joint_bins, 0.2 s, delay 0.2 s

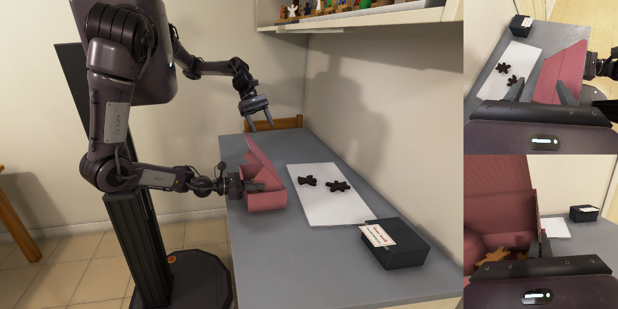R joints -20 12 -48 80 52 20 20, 393 -89 111, 99 1 -11, 1 -100 0, 2. L joints 27 55 -45 119 -53 -14 44, 434 72 273, 27 -63 -73, -96 -24 -15, 66. Torso joints 916. Base. Camera 254 -790 607, 5 89 -46, 99 -9 -6

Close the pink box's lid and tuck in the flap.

128 128 128 128 128 128 128 7 131 121 123 127 120 130 126 152 128 128 128 128
